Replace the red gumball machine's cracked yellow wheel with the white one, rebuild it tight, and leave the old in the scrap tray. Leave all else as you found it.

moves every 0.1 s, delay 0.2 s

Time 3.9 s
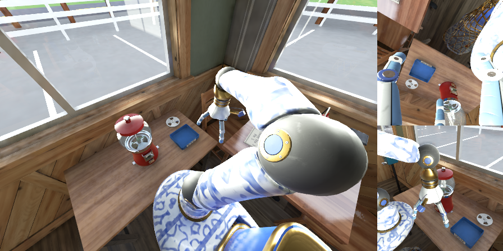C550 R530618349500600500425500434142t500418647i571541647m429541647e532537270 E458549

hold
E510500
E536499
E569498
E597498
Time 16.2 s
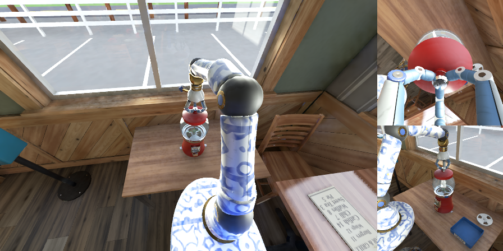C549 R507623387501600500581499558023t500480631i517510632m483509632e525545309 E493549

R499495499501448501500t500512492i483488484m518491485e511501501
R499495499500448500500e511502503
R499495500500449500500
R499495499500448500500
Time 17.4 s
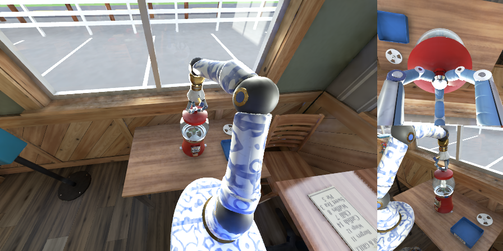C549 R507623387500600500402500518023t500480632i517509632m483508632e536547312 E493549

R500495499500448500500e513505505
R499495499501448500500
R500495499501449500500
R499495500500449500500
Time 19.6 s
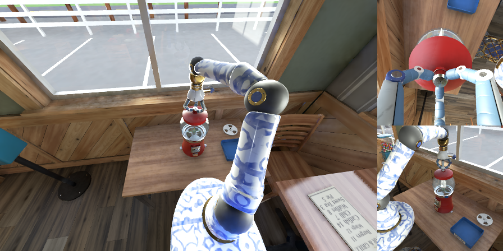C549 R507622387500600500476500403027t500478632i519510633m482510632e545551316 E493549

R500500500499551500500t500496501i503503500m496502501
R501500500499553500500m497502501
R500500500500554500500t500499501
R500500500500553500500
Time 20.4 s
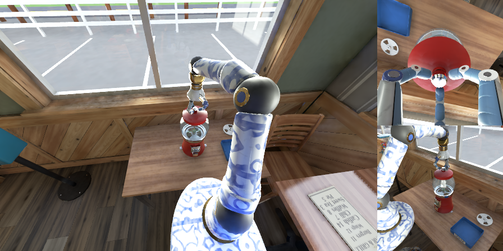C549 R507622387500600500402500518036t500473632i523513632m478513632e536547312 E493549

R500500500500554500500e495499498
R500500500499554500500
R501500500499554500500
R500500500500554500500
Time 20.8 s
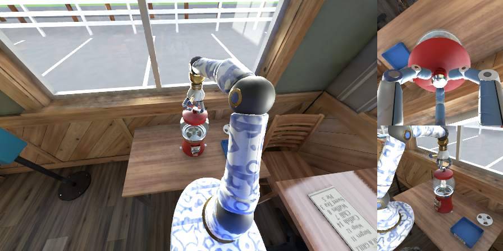C549 R507622387500600501446500584036t500473632i523513632m478513632e532545311 E493549

R500499500500554500500
R500499500500553500500
R500500500500553500500
R500500499500554500500
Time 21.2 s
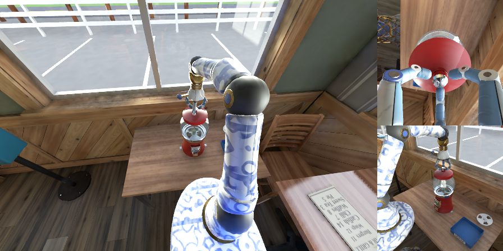C549 R507622387500600500515500599036t500473632i523513632m478513632e529545310 E493549

R500500500500554500500
R500500500500554501500
R500500500500553500500
R501499500499553500500
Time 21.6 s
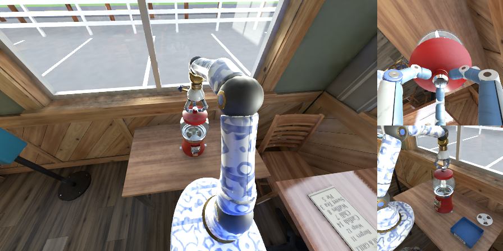C549 R507622387500600500587500549036t500473632i523513632m478513632e525545309 E493549

R500499500500554500500
R500500500500553500500
R500500500500554500500
R500500500500554500500e496500500
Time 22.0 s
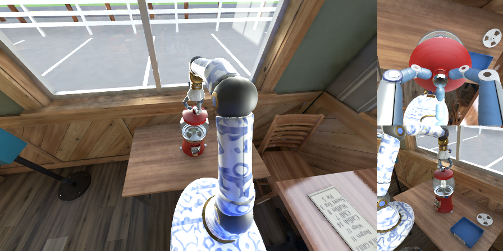C549 R507622387500600500595500470036t500473632i523513632m478513632e522544309 E493549

R500500500500550500500
R501500500500530500500
R500500500500511500500
hold
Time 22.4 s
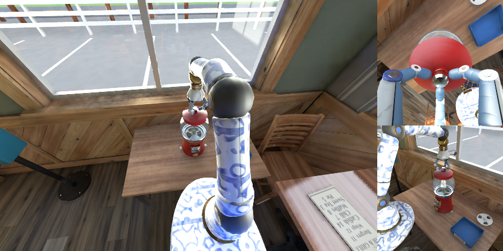C549 R507622387500600501549501413036t500473632i523513632m478513632e519544308 E493549

hold
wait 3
R500501500
hold
hold
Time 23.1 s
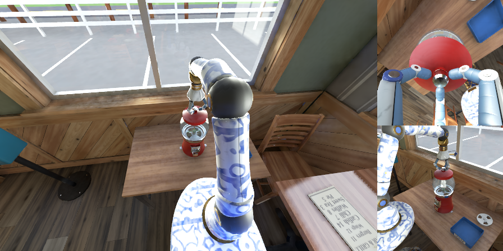C549 R507622387500600501546501411036t500473632i523513632m478513632e519544308 E493549

hold
R501499500499499500500t500506500i496497500m504497500
Rt500511500i491495500m509495500
R500500500500498500500t500511500i490494500m509495500
R500500500500495500500t500501499i497498498m503498498
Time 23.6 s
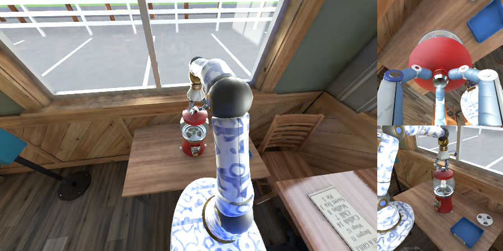C549 R507622387500600500546500411032t500476632i521512632m479512632e519545308 E493549

R500500500500489500500t500503495i492496493m509495492
R500501500500481500500t500506493i489494490m512493489
R500500500500467500500t500506495i491494493m511494492
R500498500500455500500t500505497
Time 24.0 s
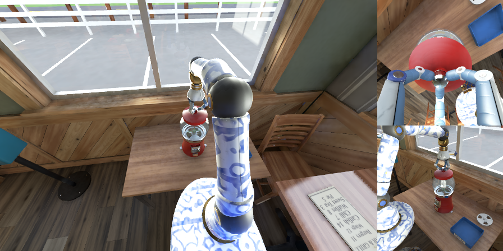C549 R507622387500600500557500418024t500480631i517510631m482510632e519545309 E493549

R500498500500450501500t500506497
R500498500500449501500t500507496i489493493m513494492
R500498500501447500500t500509495i488492491m514493490
R500498500501448500500i487492491m515493490
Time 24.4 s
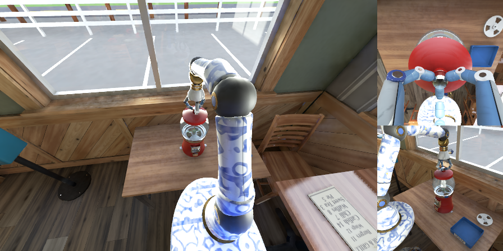C549 R507622387500600500596500471024t500480631i517510631m482509631e522545309 E493549

R500498500500448500500
R500498500500448500500i487491491
R500498500500448501500
R500498500500448501500
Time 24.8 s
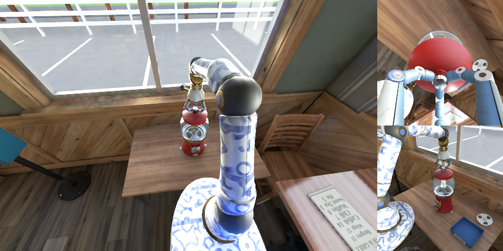C549 R507622387500600500588500548024t500480631i517510631m482509631e524545310 E493549

R500498500500448500500
R500498500501448500500
R500498500501447500500
R500498500501448500500e511501503
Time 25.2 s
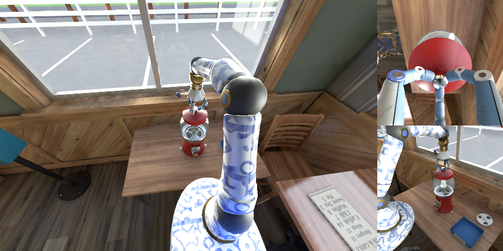C549 R507622387500600500528500596023t500480631i517510631m482509631e528545310 E493549

R500498500500448500500
R500498500500449500500
R500498500501449500500
R500498500501448500500
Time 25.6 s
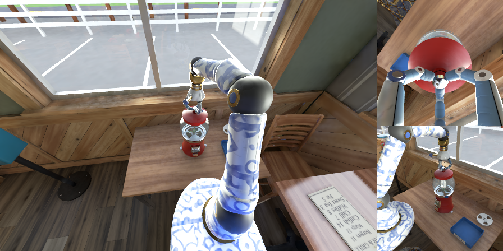C549 R507623387500600499452500588024t500480631i517510631m483509631e532546312 E493549

R500498500501448500500
R500497500501448501500
R500497500501448501500
R500497500501448500500
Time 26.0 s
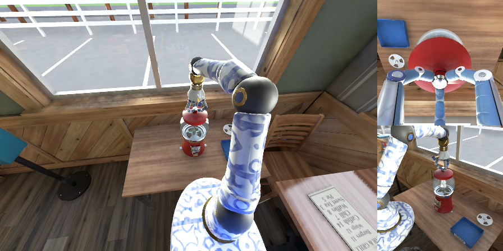C549 R507623387500600500407500537024t500480631i517510631m483509631e535547312 E493549

R500497500501448500500
R500497500501448500500
R500497500501448500500i487491489m514492489e513506505
R500497500500448501500
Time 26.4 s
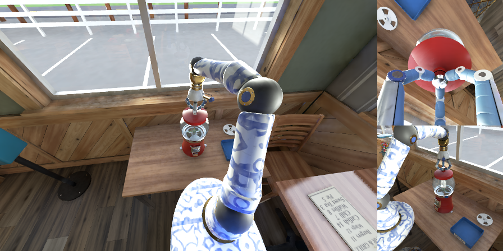C549 R507623387500600500413500451024t500480631i518509632m483510632e539548314 E493549

R500497501500449501500
R500497500501452500500
R500497500501470500500
hold
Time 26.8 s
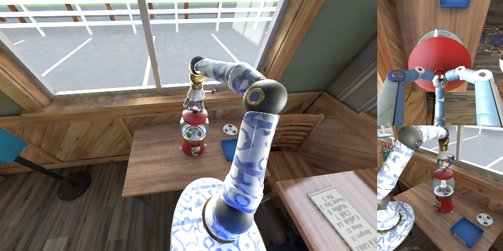C549 R507622387500600500473500404024t500480631i518510632m483510632e544550316 E493549

R500497500500499501500
hold
R500500500500500500500
hold
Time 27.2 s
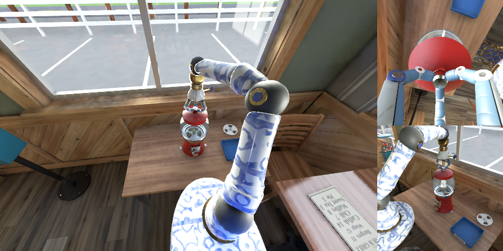C549 R507622387500600500490500400024t500480631i517510631m483510632e546551316 E493549

hold
hold
R500498500500502500500t500508496i489492492m512493491
R500497500499503501500t500503498i495496497m505497497
R500497500499506501500t500499500i499500500m500500501
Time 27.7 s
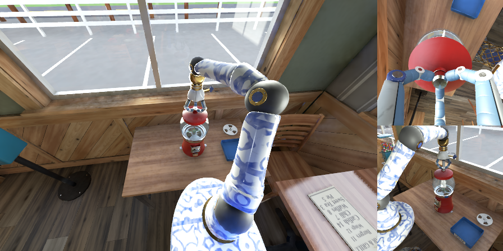C549 R507623387501600500490500400024t500480631i517510631m483509631e546551317 E493549

R500498501500511500500t500499500i500501500m499500500
R500498500500523500500t500498499i501501499m499500499
R500499500499535500500t500498500i501501499m498500499
R500500500499544500500t500496500i502502499m497501499
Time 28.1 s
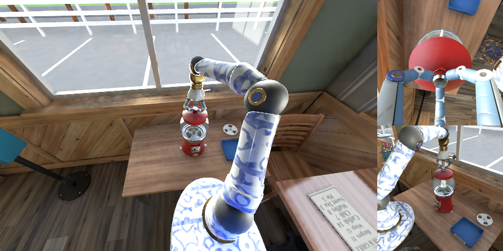C549 R507622388500600500480500402027t500479631i519510632m482511633e545551316 E493549

R500500500500550500500t500497500i502502500
R500500499500553500500i502502500
R500500500499554500500t500499500m499501500
R500500500499554500500t500499501i501501501
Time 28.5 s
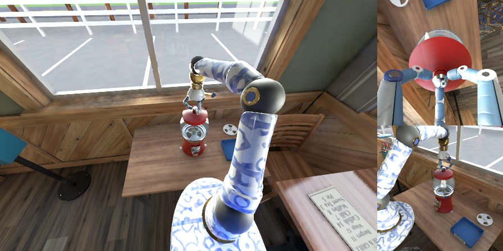C549 R507622388500600500433500426031t500476631i521511631m479511632e541549314 E493549

R500500500499554500500m499501501
R500500499499554500500
R501500500499554499500t500500501
R501500501499553499500
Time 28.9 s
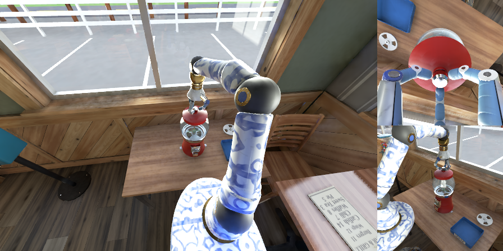C549 R507622388500600500400500498035t500474632i522513632m478512632e536547313 E493549

R500500500500553500500e495499498
R500500500500553500500
R500500500499554500500
R500500500499554500500
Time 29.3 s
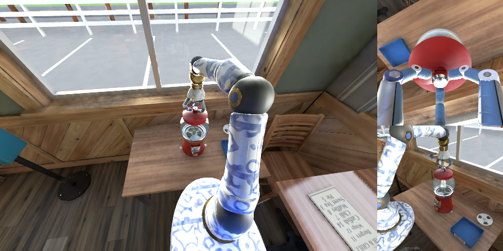C549 R507622388500600500437500578036t500474633i523513632m477513633e533546312 E493549

R500500500500554500500
R500499499500554499500
R500500499499554499500
R500500500499553500500
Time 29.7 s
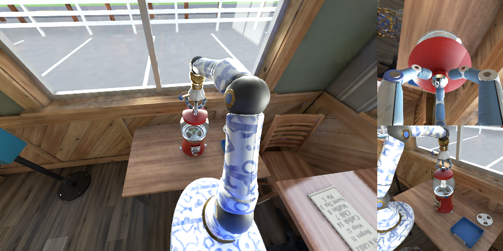C549 R507622388499600500514500599036t500474633i523513632m477513633e529545311 E493549

R501500500500553500500
R500500500500554500500
R500500500500554500500
R500500500500554499500
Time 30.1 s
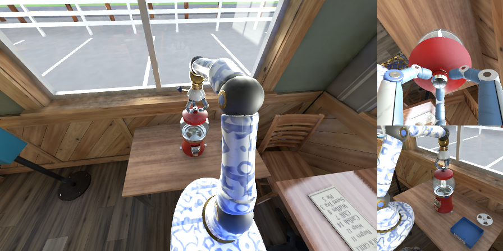C549 R507622387500600500581500558036t500474633i523513632m477513633e525545310 E493549

R500500500499554499500
R500500500500553500500
R500500500500553500500e496499499
R500499500500553500500
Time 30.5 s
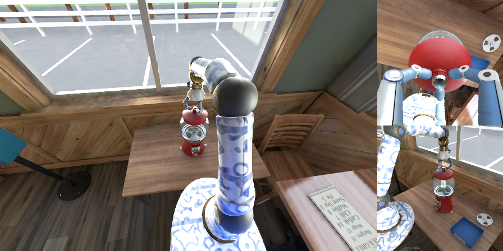C549 R507622388500600500598500480036t500474633i523513632m477513633e522545309 E493549

R500500500500550500500
R500500500499531500500
R500499500499511500500
R501500500500502499500
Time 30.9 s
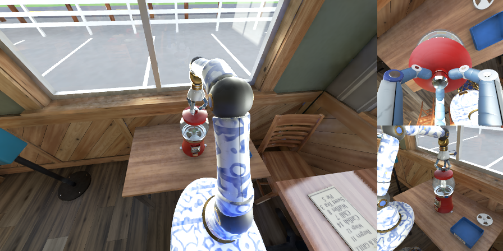C549 R507622388500600500555500416036t500474633i523513632m477513633e519545308 E493549

hold
hold
R500500500500499501500t500503500i498499500m503499500
R500500500500498501500t500509500i493496500m508496500
